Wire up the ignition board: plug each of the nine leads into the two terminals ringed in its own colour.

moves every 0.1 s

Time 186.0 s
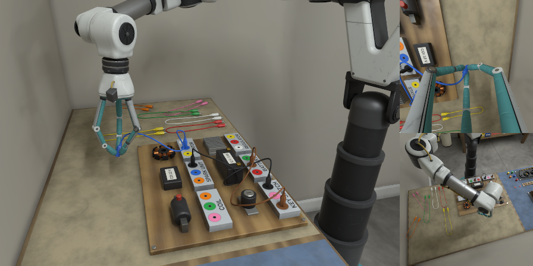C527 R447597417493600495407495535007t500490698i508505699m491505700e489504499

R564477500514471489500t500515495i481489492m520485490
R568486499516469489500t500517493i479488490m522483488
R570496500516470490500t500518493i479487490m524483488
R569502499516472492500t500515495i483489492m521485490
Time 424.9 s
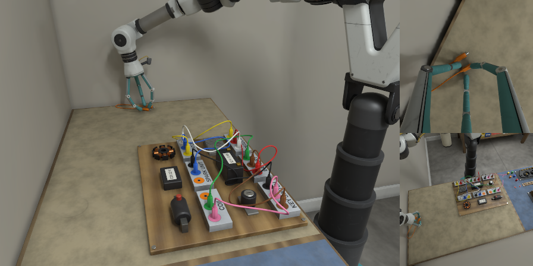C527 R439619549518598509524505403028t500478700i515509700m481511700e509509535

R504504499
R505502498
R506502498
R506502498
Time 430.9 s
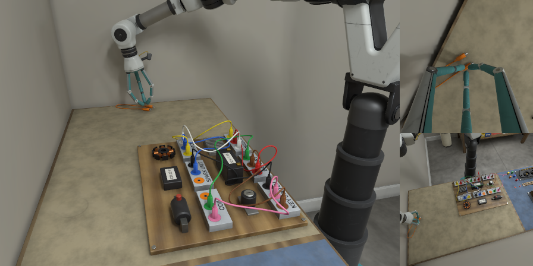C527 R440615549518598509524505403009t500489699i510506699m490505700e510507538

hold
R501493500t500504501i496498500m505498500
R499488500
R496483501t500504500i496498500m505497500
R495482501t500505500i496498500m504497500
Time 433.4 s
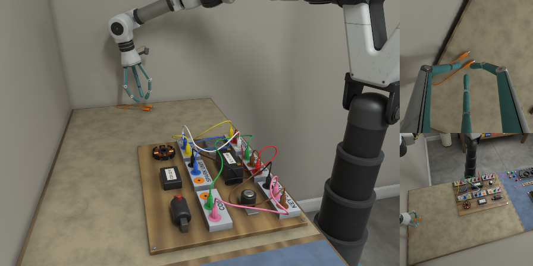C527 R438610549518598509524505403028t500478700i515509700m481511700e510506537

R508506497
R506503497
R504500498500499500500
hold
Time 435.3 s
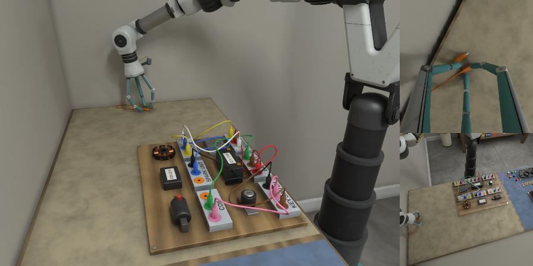C527 R440620549518598509526505403028t500478700i515509699m481511700e509509535

R505502499
R506502499
R507503499
hold
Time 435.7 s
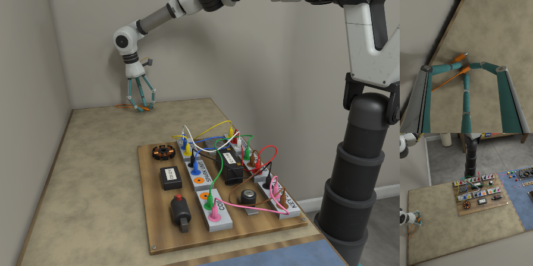C527 R441621549518598509525505403028t500478700i515507698m481511700e509509536

hold
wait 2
Rt500503501i500501501m503498501
hold
Rt500504501
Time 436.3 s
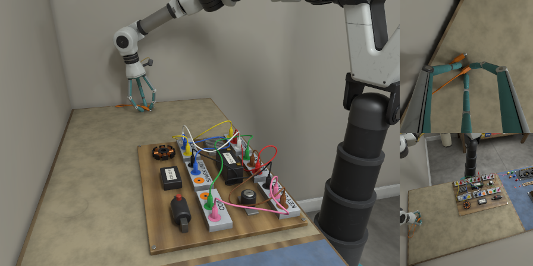C527 R441621548518598509525505403025t500480701i515507698m483510700e509509536

Rt500506500m503498501
Rt500506499m504498501
Rt500507499
Rt500504499m500501500
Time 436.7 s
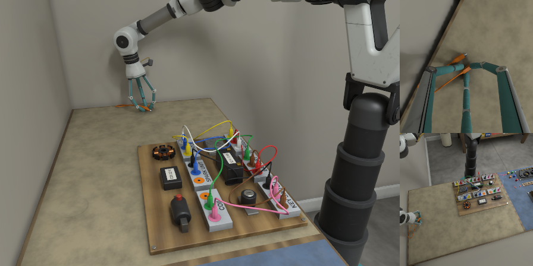C527 R441621548518598509525505403017t500486700i515507698m487507701e509509536

Rt500503499i501500500m497502500
Rt500504499i501500501m496502501
Rt500505498m502499500
Rt500506498i500500501
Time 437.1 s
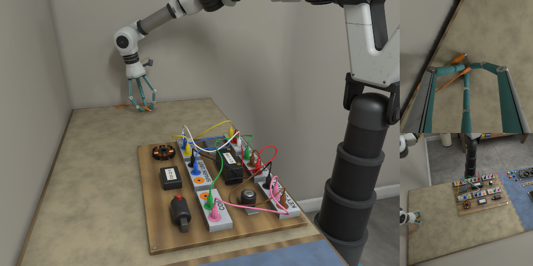C527 R441621549518598509525505403016t500489700i515508698m487508701e509509536

Rt500506498
hold
Rt500504499m501499500
R503498500
R503492500
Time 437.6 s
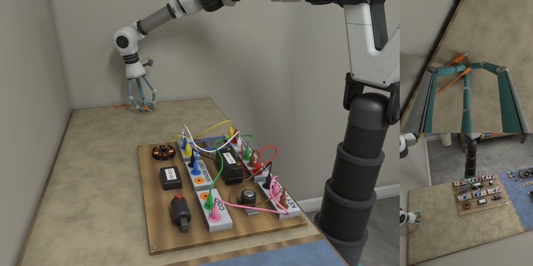C527 R441621549518598509525505403015t500490699i515508698m487508701e509509536

R502485500
R500479500t500497501
R500479500t500494501
R500485499t500493502
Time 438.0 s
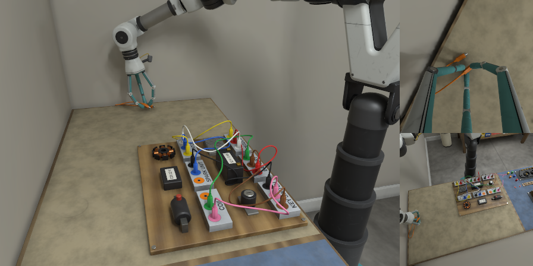C527 R440616549517598509526505403017t500488700i515508699m487508701e510507538

Rt500497501
Rt500502500
Rt500504499
hold
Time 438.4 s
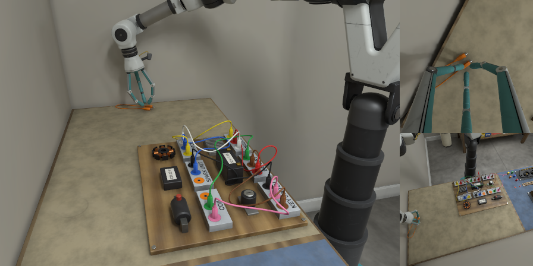C527 R440615549518598509526505403016t500487700i515508699m488507701e511506538

Ri497499501
hold
Ri496499501
Ri496498500
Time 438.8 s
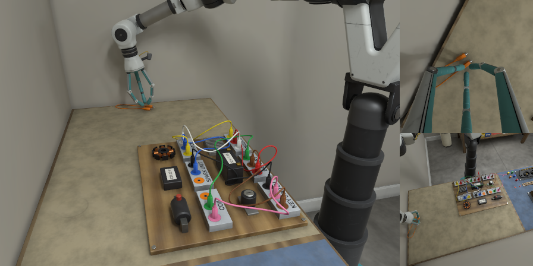C527 R440615549518598509526505403013t500489700i512507700m488507701e511506538

hold
hold
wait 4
R501493500t500506500i495497500m508495499
R499488500
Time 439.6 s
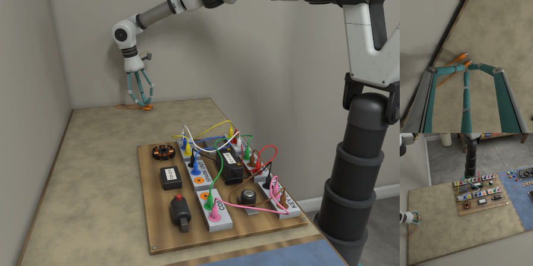C527 R440614549518598510526505403008t500490700i508505700m490506701e511506538

R496483501t500506500i495497500
R496482501t500503499i497498499m504498498
R497485500t500509497i489493495m512493495
Rt500506498i493496497m508495497
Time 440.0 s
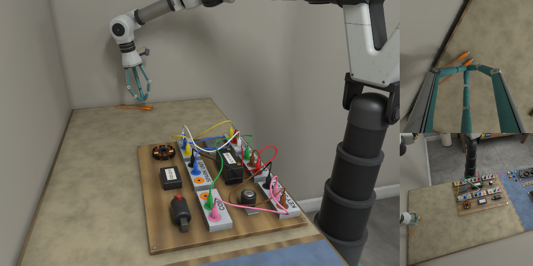C527 R438610550517598509525505403000t500494700i505503700m495503700e510505537

hold
hold
hold
Rt500496499i505503499m495502499
hold
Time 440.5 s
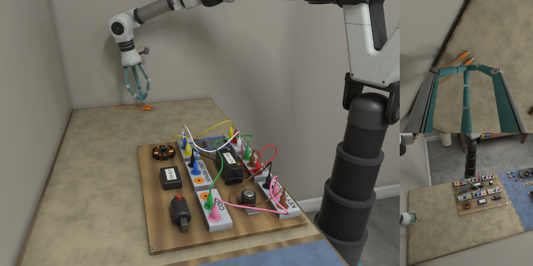C527 R438609550518598509526505403002t500493699i507504699m494504700e510505537

Rt500496499i505503499m495502499
Rt500494500i507504501m494504500
Rt500493500m494504500
Rt500492500m493504500
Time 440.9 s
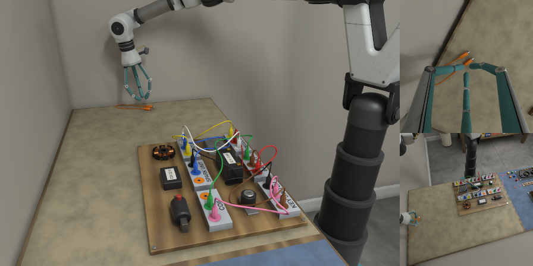C527 R437609549518598510526505403018t500485699i514508700m486508699e510505537

Rt500492501i502501500m493504500
Rt500494501
hold
hold
hold
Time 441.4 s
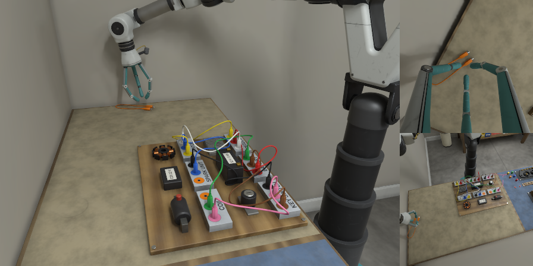C527 R437609549518598509526505403028t500478700i515509700m480511699e510505537

R506503498
R509508498
R509507498
hold
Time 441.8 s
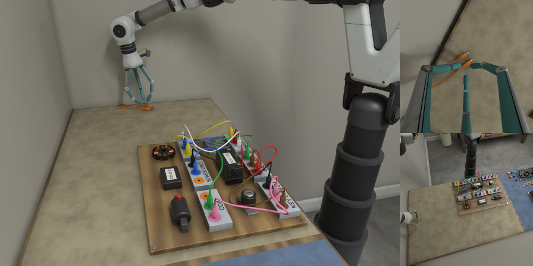C527 R439612549518598510526505403028t500478700i515509700m480511699e511506538

R504500499500500500500
hold
hold
hold
R505497505502502500500
